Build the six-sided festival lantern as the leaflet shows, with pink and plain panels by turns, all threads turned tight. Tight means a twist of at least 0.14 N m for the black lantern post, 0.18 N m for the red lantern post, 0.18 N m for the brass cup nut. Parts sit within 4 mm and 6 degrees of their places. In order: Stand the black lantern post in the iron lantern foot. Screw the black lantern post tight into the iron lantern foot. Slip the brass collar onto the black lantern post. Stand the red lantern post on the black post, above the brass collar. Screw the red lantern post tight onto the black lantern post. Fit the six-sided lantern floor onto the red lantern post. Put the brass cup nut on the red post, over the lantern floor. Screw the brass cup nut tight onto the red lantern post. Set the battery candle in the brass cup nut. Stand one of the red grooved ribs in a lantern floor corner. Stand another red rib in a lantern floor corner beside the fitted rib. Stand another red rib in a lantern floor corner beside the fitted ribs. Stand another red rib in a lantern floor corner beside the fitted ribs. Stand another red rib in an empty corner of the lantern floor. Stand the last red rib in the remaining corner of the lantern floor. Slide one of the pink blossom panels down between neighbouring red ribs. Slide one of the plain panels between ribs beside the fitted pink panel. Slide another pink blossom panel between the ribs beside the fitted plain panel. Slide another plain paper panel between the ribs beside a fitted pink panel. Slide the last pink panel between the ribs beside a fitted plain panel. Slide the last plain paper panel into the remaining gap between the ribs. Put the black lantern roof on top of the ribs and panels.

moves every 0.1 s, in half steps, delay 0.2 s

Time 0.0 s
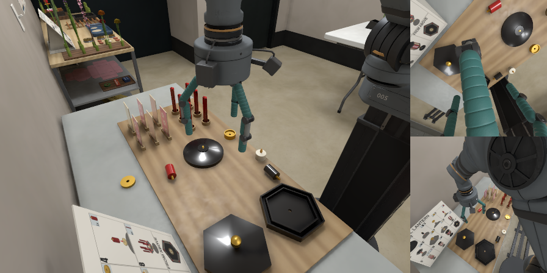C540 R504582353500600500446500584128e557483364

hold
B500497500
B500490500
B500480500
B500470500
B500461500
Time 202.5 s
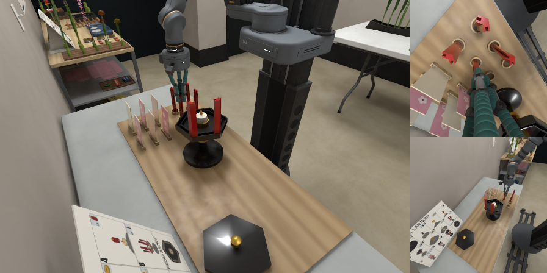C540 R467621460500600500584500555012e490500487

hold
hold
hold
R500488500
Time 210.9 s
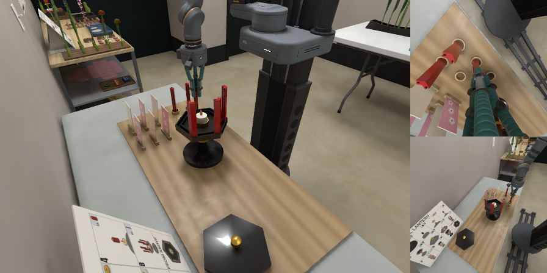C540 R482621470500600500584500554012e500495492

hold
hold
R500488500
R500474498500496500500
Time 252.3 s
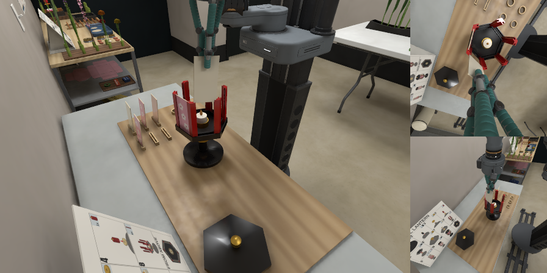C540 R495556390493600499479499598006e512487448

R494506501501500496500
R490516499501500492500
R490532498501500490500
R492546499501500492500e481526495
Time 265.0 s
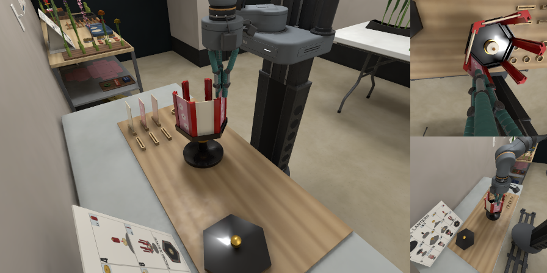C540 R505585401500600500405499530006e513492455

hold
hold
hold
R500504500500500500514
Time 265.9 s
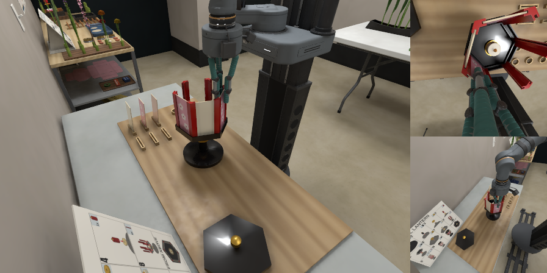C540 R505588401500600500405500531019e513492455

hold
hold
R500488500500500500506
R500474500
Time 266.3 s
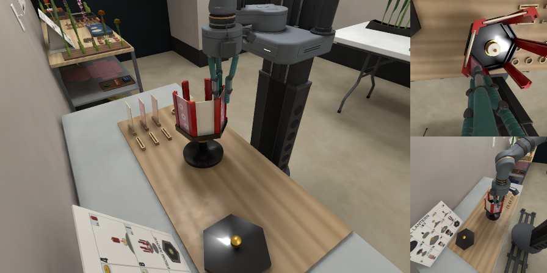C540 R505587401500600500405500531020e513492455

R496452503500496500500
R487438510502490500500
R458450533502482500500
R428476559500476500500
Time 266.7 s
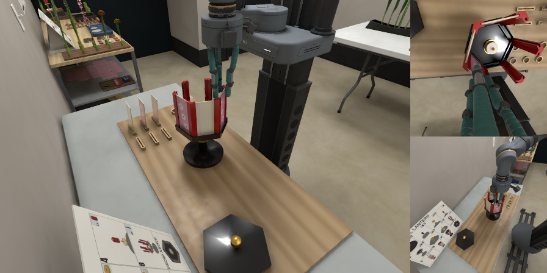C540 R504578402500600500404500527026e513488458

R408494576500474500500e462490560
R405498579500474500500
R410504576502472500500
R412512572502472500500
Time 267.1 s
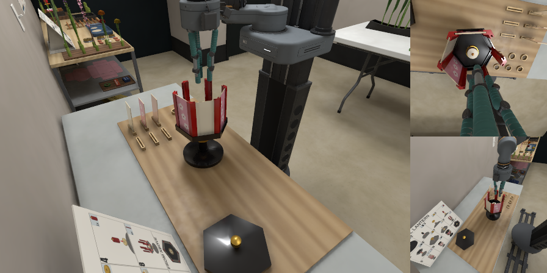C540 R487575416500600499400500509026e506485470

R411524570500472500500
R412536572500472500500
R418550571502474502500
R423560564502474502500
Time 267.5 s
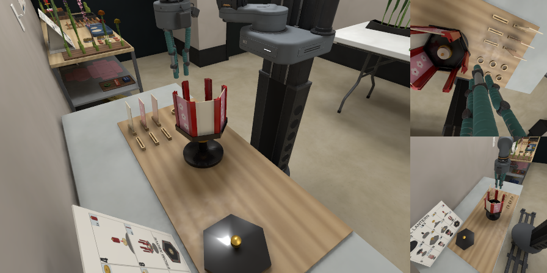C540 R470579430500600500400500490026e499484477

R426566560500472500500
R426570560498472500500e453538525
R426570562500474502500e453544521
R430568559500476502500e452544519
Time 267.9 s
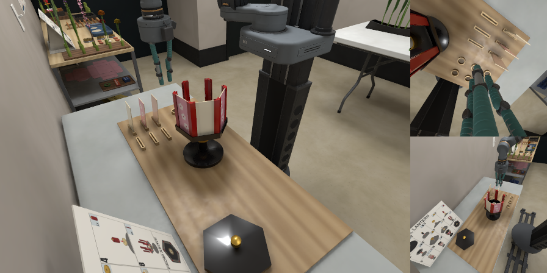C540 R452594445501600500405501468026e487492483

R439560550500478502500
R449552540500482502500
R467538525498488502500
R484526513498494502500
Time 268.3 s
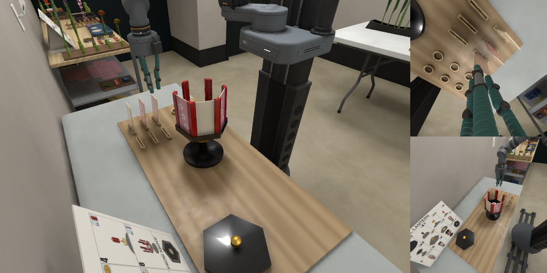C540 R439607457501600501412501453026e477501486

R494512503
R500504500
hold
hold
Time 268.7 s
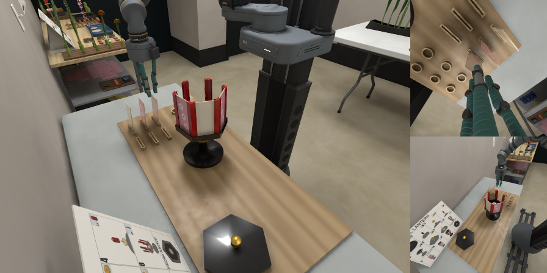C540 R437611458500600500413500450026e475503487

R504506501499496504500
R509514503497494507500
R510530502495494507500
R506542501495494507500
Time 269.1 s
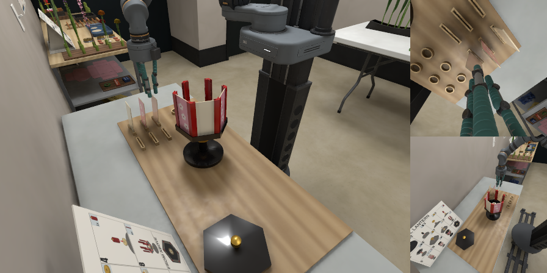C540 R437612459498600499415497448026e476502488

R502542500
R500530500
R500516498
hold
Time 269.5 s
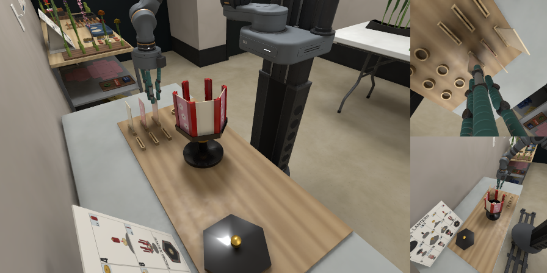C540 R438620459495600497416494446026e476506487

hold
hold
R500500500500500500474
hold
hold
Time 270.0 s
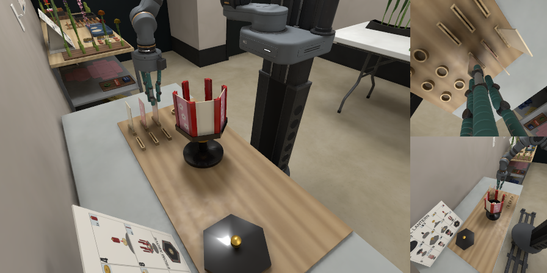C540 R438621459495600497416494446026e476507487

hold
hold
hold
hold
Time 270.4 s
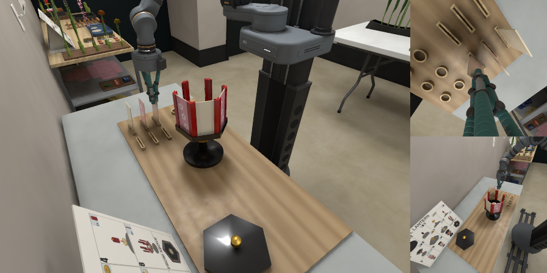C540 R438621458494600496416493446008e476507487

hold
hold
hold
R502488502
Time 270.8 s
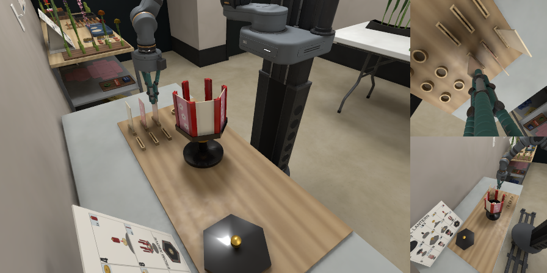C540 R438621458494600496416493446007e476506487

R505472503
R505448503
R508428501
R519406489500498500500
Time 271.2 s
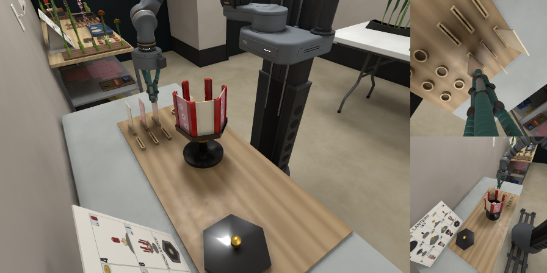C540 R438617459494600496416493446006e478503489

R535394479502496498500e544444510
R548392469501494496500
R553396464499494496500
R557398461499494494500
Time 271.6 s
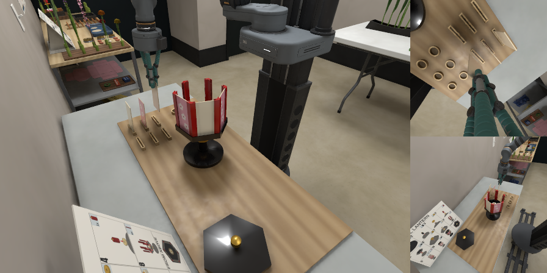C540 R444596456495600496417494445006e487490491

R559398461501494494500
R559398459501494496500
R561398459501494496500
R566404454499494494500
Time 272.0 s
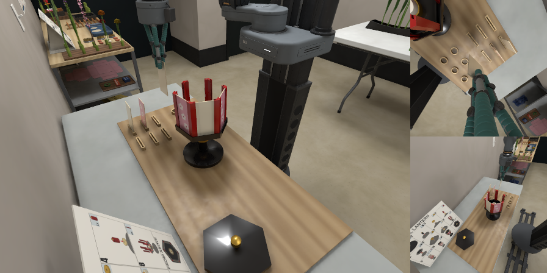C540 R456574448498600496419496441006e497480492

R572414451499494494500
R583434443501492496500
R594454435501492496500
R601476430501494496500
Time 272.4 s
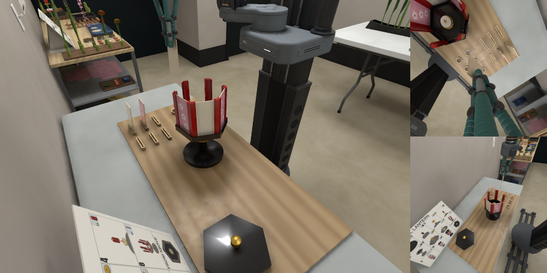C540 R470555438501600495422497438006e504475490

R601490432499494496500
R588498442499494496500
R572500453499496496500e518508471
R548506469497498496500e509510480
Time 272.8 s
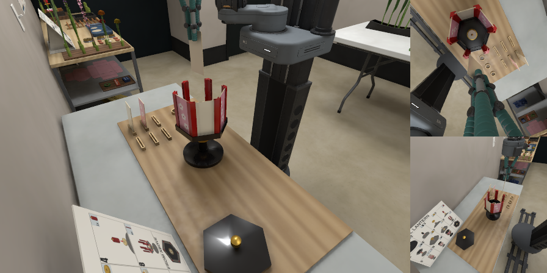C540 R491550424503600496425499434006e510475482

R526510484
R509508495
R502506498
hold
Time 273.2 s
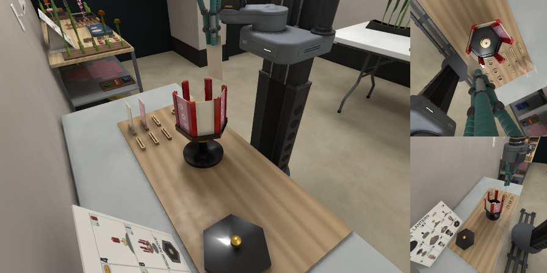C540 R500552418505600495426500433006e512476479

hold
hold
R498500502
hold
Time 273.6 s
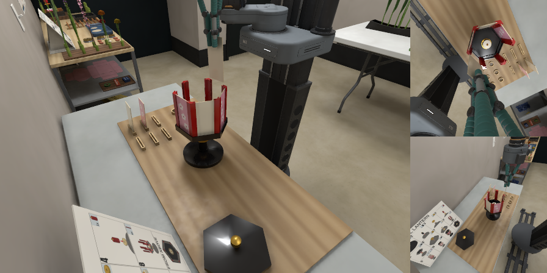C540 R500552418505600495426500433006e512476479

R500502502
R501502504500498498500
R501504504
R498508502
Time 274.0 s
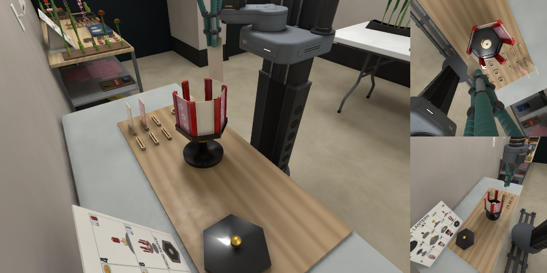C540 R500552418505600495426500433006e512476479

R500508500
R500506500
R500504500
R498504500500498500500
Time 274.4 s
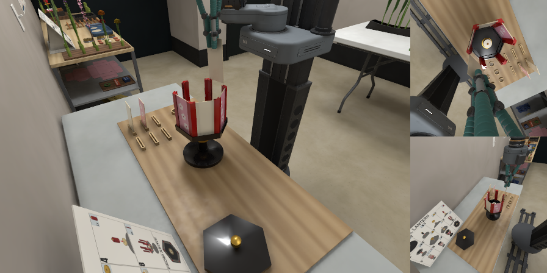C540 R500554419506600495426500432006e511476479

R498506498
R498508498
R498510498
R498512498
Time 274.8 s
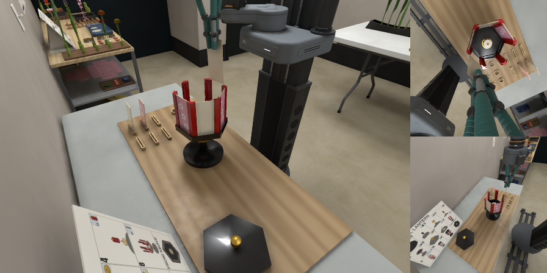C540 R500554419506600495427501432006e511476479

R498514500
hold
R498514498
hold
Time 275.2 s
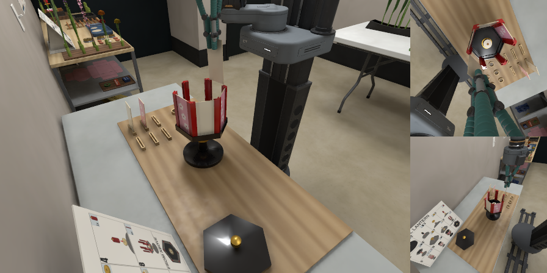C540 R500554419505600495427500432006e511476479

hold
R498502500
R500492500
R500492500498502500500
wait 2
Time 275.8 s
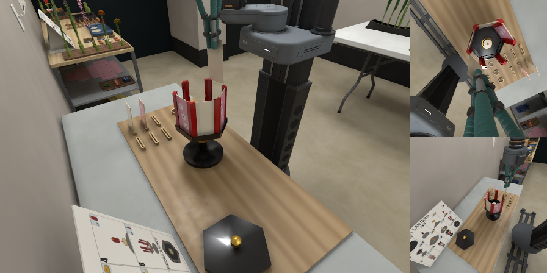C540 R500553419506600495427500432006e511476480

R500498500
hold
hold
R500500498502500498500
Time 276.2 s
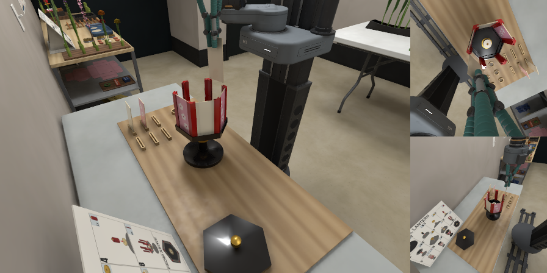C540 R500553419505600494426500432006e512476480

R499502494502502498500
R499506494
R500506498
R500504502
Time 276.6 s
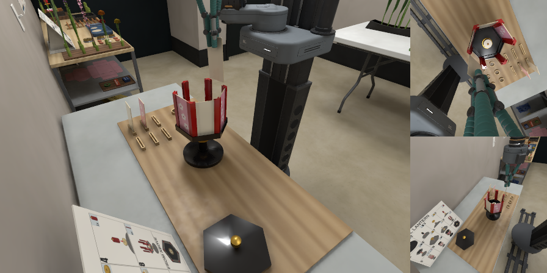C540 R500553418506600495426501433006e511476479

R500504502
R498506500500498500500
R498506500
R498504502
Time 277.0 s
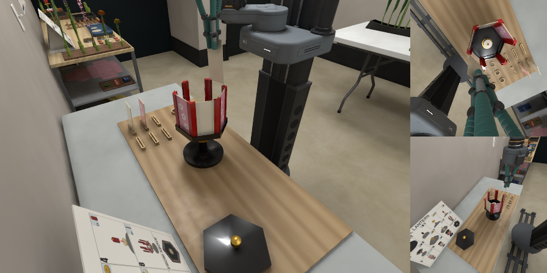C540 R500554418506600495426501433006e511476478

R500504502
R500504500
R500506500
hold
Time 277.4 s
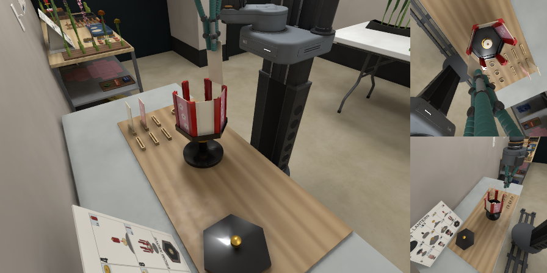C540 R500555419506600495426501432006e511477479

hold
hold
hold
R503506495503500504500
R509514493505500507500
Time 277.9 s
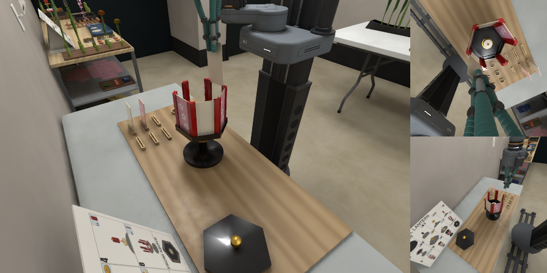C540 R500556419506600495426501432006e511477479

R511528492507500509500
R509544495507500507500
R504562497
R500576498
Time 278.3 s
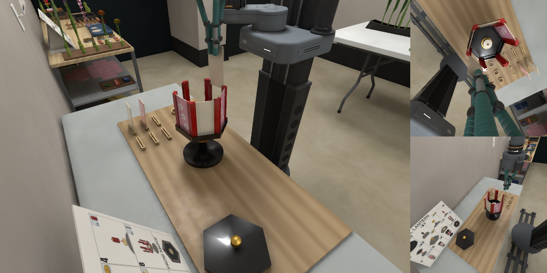C540 R502560417501600499426500432006e512478474

R498580500498500500500
R500578502
R500564502
R500550500
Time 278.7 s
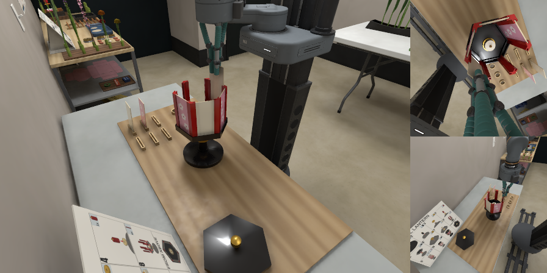C540 R502576417500600500426500432006e512483470

R500534500
R500524500
R500512500
R500504500
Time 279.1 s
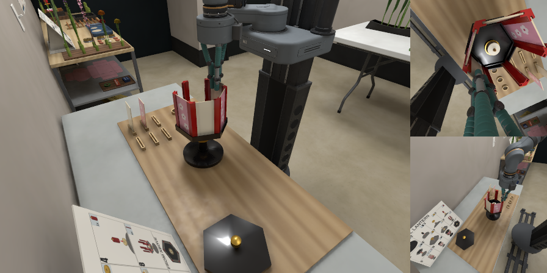C540 R502586417500600500426500432006e512485468

hold
hold
hold
R500502500500500500514
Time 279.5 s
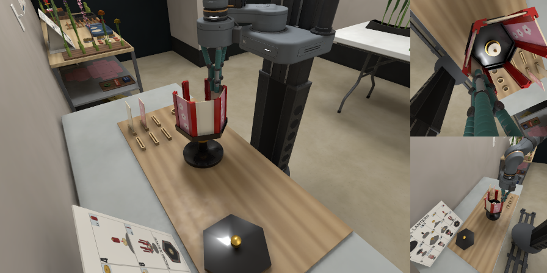C540 R502587417500600500426500432006e512486468

hold
hold
hold
hold
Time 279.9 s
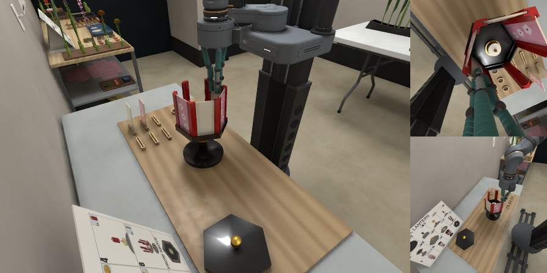C540 R502587417500600500426500432019e512486468

hold
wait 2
R500488500500500500506
R496474503
R483456507e495488519
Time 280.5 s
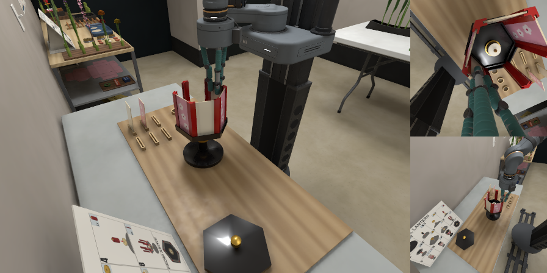C540 R502587417500600500426500432020e512486468

R464444515500502500500e490488526
R431454528500504500500
R401472541500506500500
R386490549502506500500
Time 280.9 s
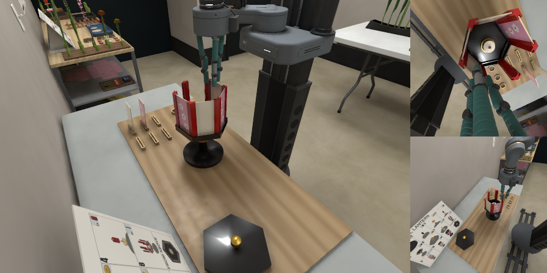C540 R496577419500600499426500433026e509482474

R384500550502506500500
R388512547500506500500
R388522547500508502500
R392538546500508502500
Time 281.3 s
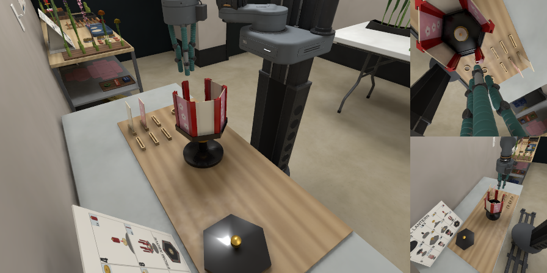C540 R476575428501600500423500436026e501483478

R397556544500506502500
R407570538500506502500
R412578535500506502500e442556503
R414582535500506502500e442562505
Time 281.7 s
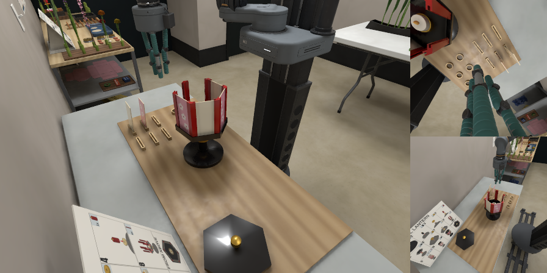C540 R450585440501600500420501440026e485491480

R417582537498506502500
R428572531498506502500
R443560523
R463544512501502504500
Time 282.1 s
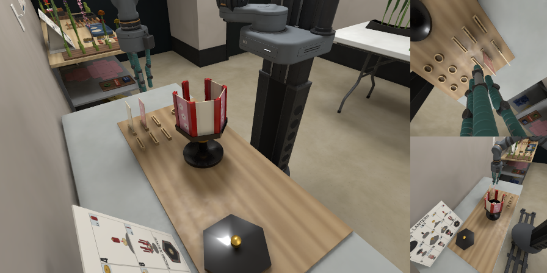C540 R432602448502600500417502444026e472504480

R482530505501502504500
R494514501
R500504500
hold
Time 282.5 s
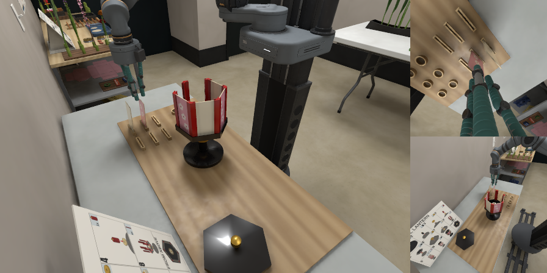C540 R426610450501600501416501446026e468510480

R500500498
hold
R502506502497500505500
R507514505493500509500
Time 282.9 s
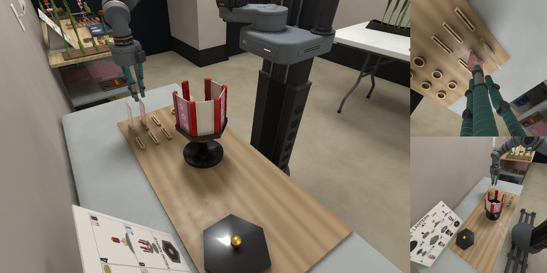C540 R425611450500600500416500446026e468510480

R509528505492500511500
R507542503493500509500
R502542500497500505500
R498532498498500502500
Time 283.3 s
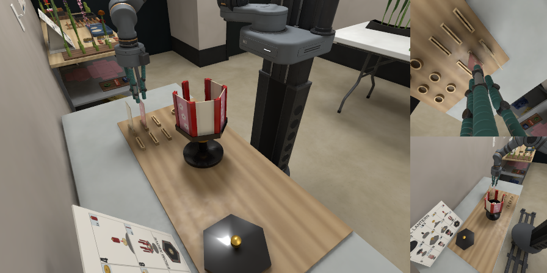C540 R427615451494600496416493446026e471510483

R498516498
hold
hold
hold
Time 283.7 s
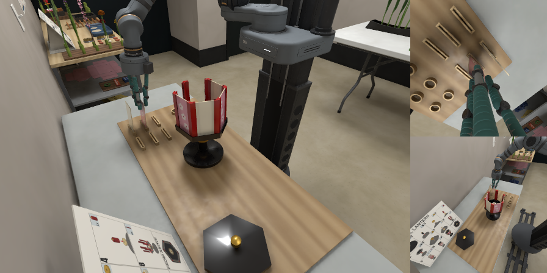C540 R427621451492600495416491446026e470512483

R500500500500500500474
hold
hold
hold
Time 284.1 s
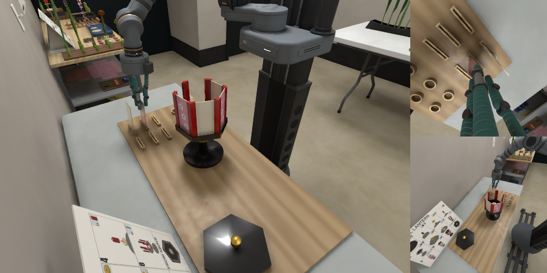C540 R427621451492600495416491446026e470512483

hold
hold
hold
hold
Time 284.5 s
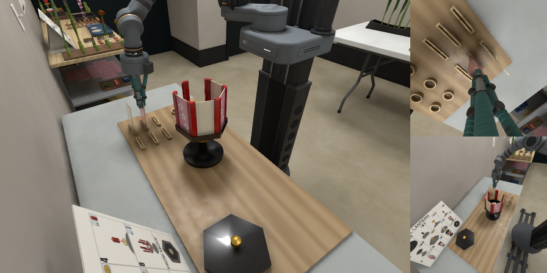C540 R427621451492600495416491446007e470512483

R500500500
hold
hold
R500488500
